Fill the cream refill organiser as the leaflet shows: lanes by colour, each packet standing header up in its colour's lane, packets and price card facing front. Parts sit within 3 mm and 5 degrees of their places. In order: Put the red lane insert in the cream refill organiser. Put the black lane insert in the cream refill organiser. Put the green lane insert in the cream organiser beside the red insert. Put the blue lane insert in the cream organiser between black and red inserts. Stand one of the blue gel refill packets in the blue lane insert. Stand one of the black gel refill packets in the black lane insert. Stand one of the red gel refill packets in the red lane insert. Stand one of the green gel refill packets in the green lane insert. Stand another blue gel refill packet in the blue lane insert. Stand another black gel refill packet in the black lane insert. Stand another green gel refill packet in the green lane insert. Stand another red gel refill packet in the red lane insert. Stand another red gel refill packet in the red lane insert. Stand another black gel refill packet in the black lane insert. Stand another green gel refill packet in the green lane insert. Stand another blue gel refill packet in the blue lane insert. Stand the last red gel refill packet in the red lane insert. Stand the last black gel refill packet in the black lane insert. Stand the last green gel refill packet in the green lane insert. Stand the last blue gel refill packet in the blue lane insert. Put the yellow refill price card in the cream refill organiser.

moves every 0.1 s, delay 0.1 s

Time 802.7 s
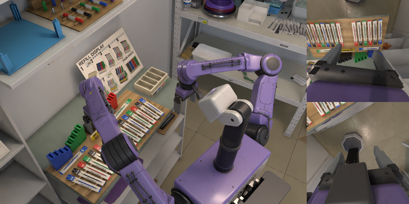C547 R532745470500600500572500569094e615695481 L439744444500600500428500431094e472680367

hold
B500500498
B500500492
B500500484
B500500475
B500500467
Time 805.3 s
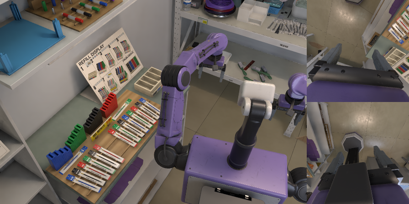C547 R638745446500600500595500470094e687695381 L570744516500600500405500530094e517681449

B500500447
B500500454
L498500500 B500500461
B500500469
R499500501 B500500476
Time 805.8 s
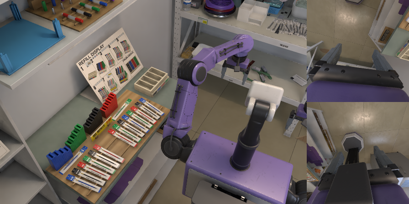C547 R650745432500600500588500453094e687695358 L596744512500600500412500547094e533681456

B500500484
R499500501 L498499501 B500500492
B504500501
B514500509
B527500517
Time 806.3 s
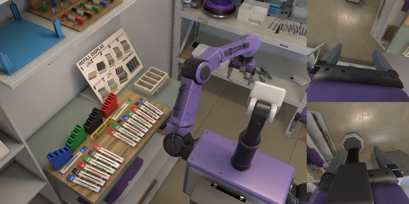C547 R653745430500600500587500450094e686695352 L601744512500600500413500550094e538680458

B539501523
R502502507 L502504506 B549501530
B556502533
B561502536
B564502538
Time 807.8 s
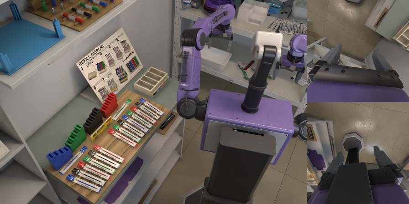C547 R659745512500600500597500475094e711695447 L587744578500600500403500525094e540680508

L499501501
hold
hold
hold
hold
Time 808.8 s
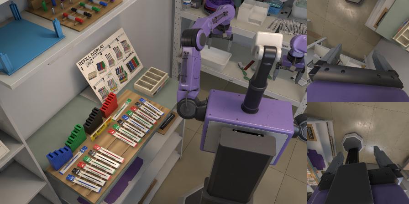C547 R658745512500600500597500475094e711695447 L587744577500600500403500525094e540680508

L515507495497499493500
L526511493494498487500
L537514490492497481500
L546513488490495476500
L554510485487493472500e486517518
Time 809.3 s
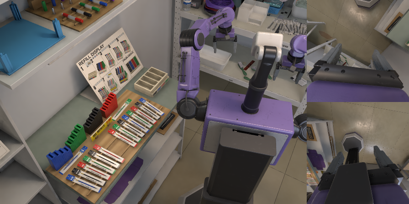C547 R659745512500600500597500475094e711695447 L598749574519598492404520521094e538683511

L560504484484489468500e483522521
L563495486481486464500e480526523
L562484492478482461500e478529523
L556472501474477459500e475533522
L546462513470472458500e473537521
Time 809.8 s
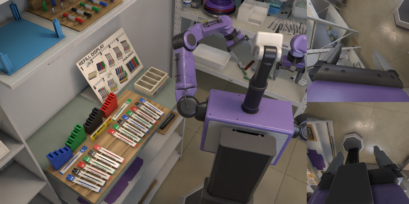C547 R659745512500600500597500475094e712695447 L626747568569569477428569489094e531693520

L532455528466468459500e470541519
L514454545462464460500e467544516
L492460562457461462500e465547513
L468472576453459465500e462548507
L446490584449458469500e460550502
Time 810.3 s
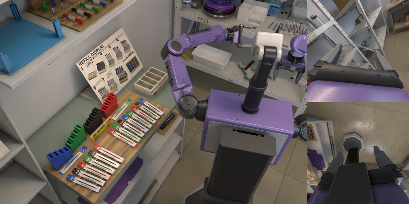C547 R659745512500600500597500475094e712695447 L635728587600505506501565424094e519711529

L426511584445459473500e458551496
L411533576441461476500e458548490
L401552563439464478500e457546483
Re500500500 L398566543438468480500e458542478
L399573519438473482500e458538471
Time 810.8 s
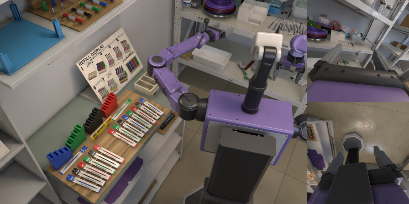C547 R658745512500600500597500475094e711695447 L598739622576504565564473428094e500732526

L403573496438478483500e460529468
L411566475440483483500e461520463
L421553458442488483500e464509462
L429536447445490483500e468499463
L432520441449492485500e471492462
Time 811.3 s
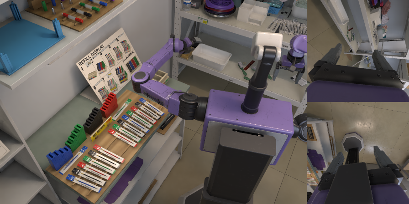C547 R658745512500600500597500475094e712695447 L555770615563551559559419507094e481745511

L426509441455492490500e474487462
L411505444465493500500
L390506446475493512500
L375506446483494523500
L372504441486495527500
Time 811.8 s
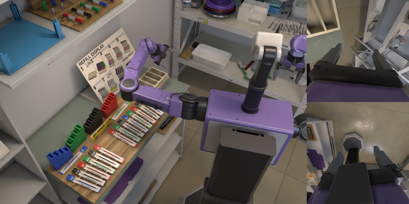C547 R658745512500600500597500475094e712695447 L514775589557576531551437558094e468738491

L379498437487495527500e490478453
L391493433486494524500e493480456
L405488432486493521500
L419485433486492518500
L431485436487492515500e501486468
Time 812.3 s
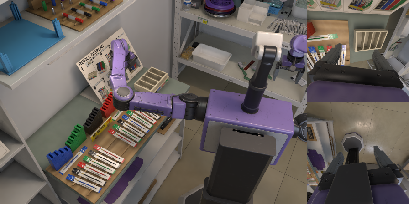C547 R658745512500600500597500475094e712694447 L462772559521596517562473574094e463729469

L442484441488493513500e503489470
L453485449490494510500e503492476
L464487457492495508500e503491481
L474490467493496506500e503493486
L482493477495497505500
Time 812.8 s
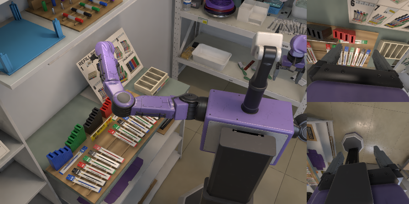C547 R658745512500600500597500475094e712695447 L439765535504600504557495582094e464724455

L490496487497498503500
hold
hold
hold
L500506500500500500476
L500514500
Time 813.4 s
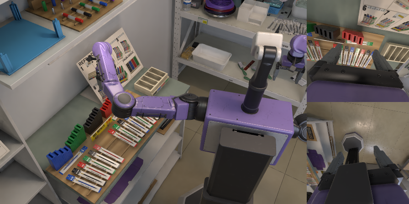C547 R658745512500600500597500475094e711695447 L435764530500600500555500584094e465722452

L501526500
L500536500
L500540500
L500538500
L500528500
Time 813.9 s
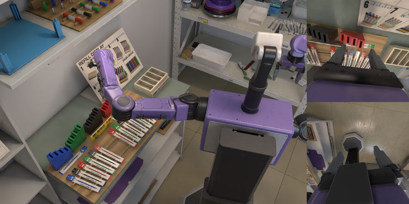C547 R658745512500600500597500475094e711695447 L435777530500600500555500584070e464727451

L501517499
L501507499
hold
L500500500
hold
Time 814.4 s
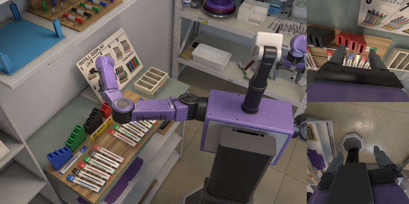C547 R658745512500600500597500475094e712695447 L435785530500600500555500584070e464729451

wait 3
L500502500
L500505500
L500510499
L500513499
L500515499
L500515499
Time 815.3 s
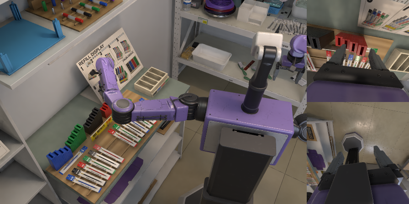C547 R658745512500600500597500475094e711695447 L435788530500600500555500584070e464730451

L500512499
L500509499499501500500
hold
hold
hold
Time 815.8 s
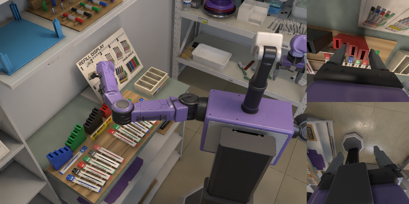C547 R658745512500600500597500475094e711695447 L435793529500600499555500583070e463732451

L500500499500500501470
hold
hold
L500500500
L500498500
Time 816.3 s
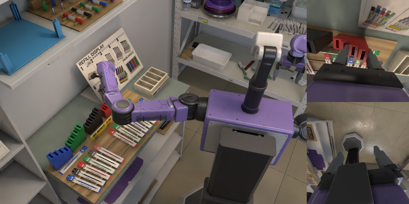C547 R658745512500600500597500475094e711695447 L435793529499600499555501583053e464732451

L500493500
L500488500
L501484500
L501483500
L501485500e501493499
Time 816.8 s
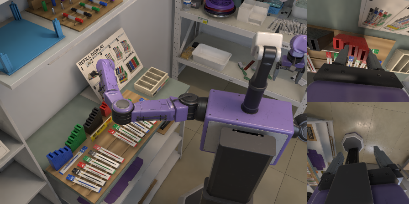C547 R658745512500600500597500475094e711695447 L435789529499600499555501583053e464731451

L500489500
hold
hold
hold
L502500503500497500500
L505499508500493500500
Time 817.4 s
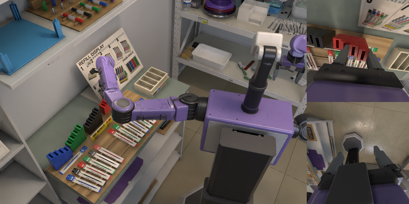C547 R658745512500600500597500475094e712695447 L435785529499600499555501583053e464729451

L510499515500487500500
L515500522501482500500
L519500529501476500500
L522500534500472500500
L525498538500469500500
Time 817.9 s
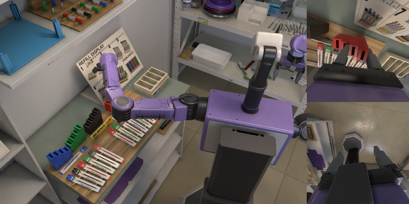C547 R658745512500600500597500475094e712695447 L440785537500600500535500594053e463731456

L527496540500469500500
L529493541501468500500
L531490542501468500500
L532487544500468500500
L534485545500469500500
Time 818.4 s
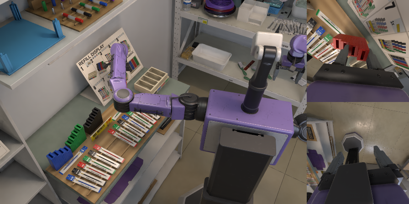C547 R658745512500600500597500475094e712695447 L453783556500600500484500599053e463735473

L536485545500469500500
L539487543500470500500
L542490540500471500500
L544493538501473501500
Re500500500 L543498534501476501500e519505535
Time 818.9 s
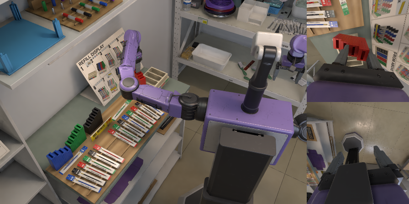C547 R658745512500600500597500475094e712695447 L470777576501600499438501579053e469736494

L540502530501480500500
L531507523500486499500
L521508517500491499500
L511508509
L505507504501498500500
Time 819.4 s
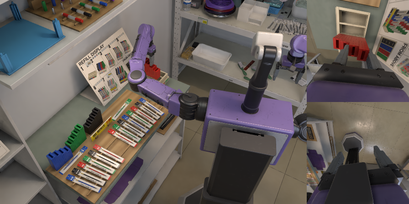C547 R659745512500600500597500475094e712695447 L487778590500600500418501557053e478738508

L501504501
L500502500
hold
hold
hold
hold
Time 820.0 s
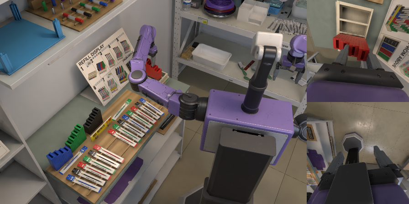C547 R658745512500600500597500475094e711695447 L488780591500600501417500555053e478739508

hold
L500500500
L500501500
L500503500499500500500
L501504500
L501505500
L500506500
L500505500
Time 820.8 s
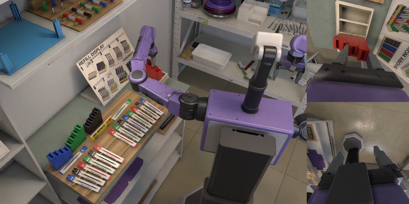C547 R658745512500600500597500475094e711695447 L489782591500600500417501555053e478739509

L500503500
hold
hold
hold
L500503500
L500507500
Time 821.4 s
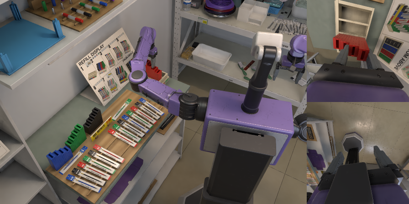C547 R658745512500600500597500475094e711695447 L488784591500600500417501555053e478740509

L500512500
L500515500
L500516500
L500514500
L499510500
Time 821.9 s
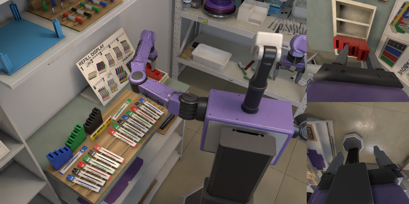C547 R658745512500600500597500475094e712695447 L488790591500600500417501555053e478741508

L499506500501500500510
hold
L500501499
hold
hold
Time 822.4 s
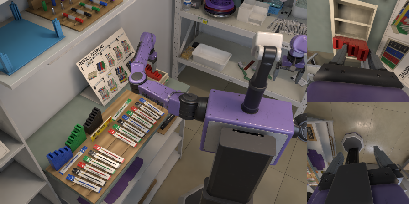C547 R658745512500600500597500475094e712695447 L488792591500600500417500555063e478742508

hold
L500495500
L500490500500501500500
L498482497500502500500
L494477492499504500500
L486475482499509500500
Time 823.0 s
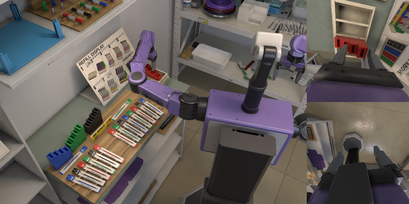C547 R658745512500600500597500475094e711695447 L488788590500600500418500557063e478741507

L478477472500514500500
L469483461500520500500
L463488453500524500500
L459492449499526500500
L458493447499527500500
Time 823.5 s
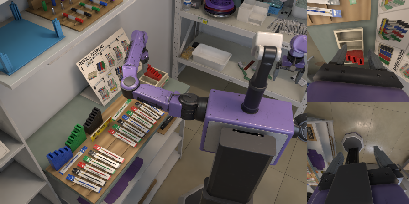C547 R658745512500600500597500475094e712695447 L475779574500600501437500578063e469737494

L458494447499527500500e487489447
L458494446499527500500e490487447
L458495446500527500500e494487447
L458497447500527500507
L458500447499527500500
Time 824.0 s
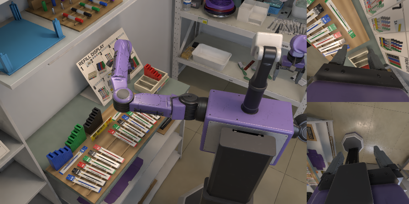C547 R658745512500600500597500475094e711695447 L455776550500600501476499597064e463732469

L458502447499526500500
L458504447499525500500
L458505447500525500500
L458506447500525500500
L459506448500525500500
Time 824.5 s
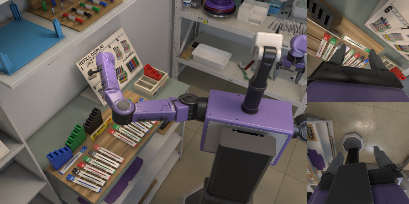C547 R658745512500600500597500475094e711695447 L435778525500600500519500598070e464728448

L461507450499524500500e509492475
L464509455499522500500e508492481
L471511464500517501500
L479512474500512501500
L489510485500507500500
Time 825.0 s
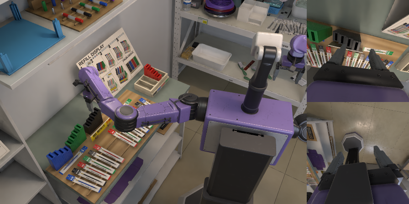C547 R658745512500600500597500475094e711695447 L419782504500600500551500586070e468726437

L495508493
hold
L500502500
hold
hold
hold
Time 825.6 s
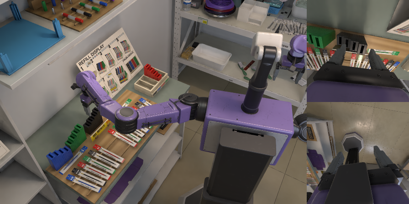C547 R658745512500600500597500475094e711695447 L417785501500600500554500584070e469727435

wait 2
L500502500
L500505500
L500509500
L501513500
L501515500
L501515499
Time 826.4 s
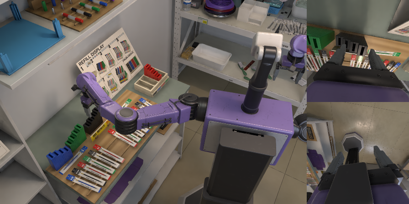C547 R658745512500600500597500475094e711695447 L417788501500600500554500584070e468728435

L500511499
L501508499
L500504500
hold
L500500500
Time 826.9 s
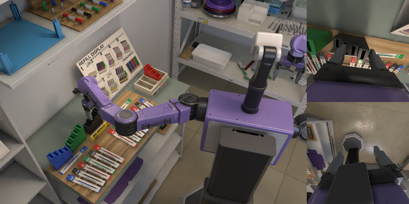C547 R658745512500600500597500475094e711695447 L417793501500600500554500584070e468730435

L500500500500500500470
hold
hold
hold
L500499500
L500495500
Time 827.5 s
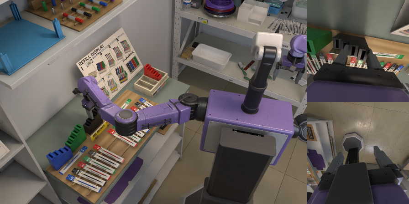C547 R658745512500600500597500475094e711695447 L417793501500600500554500584053e468730435

L500491500
L501486500
L501483500
L501483500
L500486500
